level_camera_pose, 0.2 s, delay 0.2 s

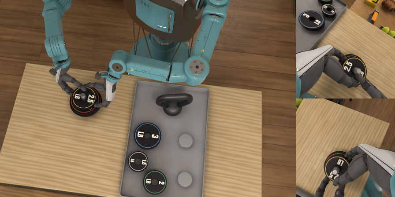R -278 1215 483, 62 63 -48, -67 74 11, 80, tips 15 -3 124, 21 93 126, 5 90 126. L -213 1218 461, -82 56 4, -42 -66 62, 78, tips 15 3 124, 20 -91 126, 8 -90 126. Base. Camera 1313, 1 94 35, 100 -1 0
R430804371562563452433574511080t500500500i500500500m500500500 L447805365418556504458434562078t500500500i500500500m500500500 B500500500

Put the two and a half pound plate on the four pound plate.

R427803373564559451436576508071t499500500i500503500m501481498 L450804365416553507462432562071t500500501i501495499m498518497
